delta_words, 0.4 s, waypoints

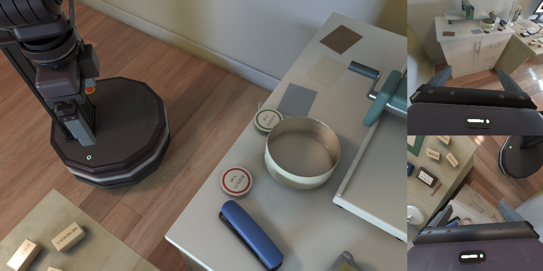R -212 421 332, 0 100 0, -17 0 99, 110. L -115 454 1022, 45 49 -75, -85 -3 -53, 110. Camera 660, -5 84 54, 100 6 0

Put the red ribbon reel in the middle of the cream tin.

R down 8 L down 8
